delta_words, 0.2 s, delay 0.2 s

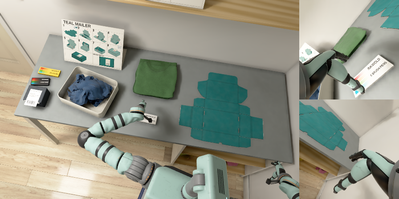R 727 1310 207, 0 100 0, 39 0 92, 81, tips 13 -10 103, 18 89 104, 3 90 105. L 27 1378 577, 0 100 0, -22 0 -98, 81, tips 13 10 103, 18 -89 104, 3 -90 105. Base. Camera 1496, 5 90 43, 100 -5 0

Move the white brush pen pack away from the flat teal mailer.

R right 0 L down 21 near 1t500500500i500500500m500500500
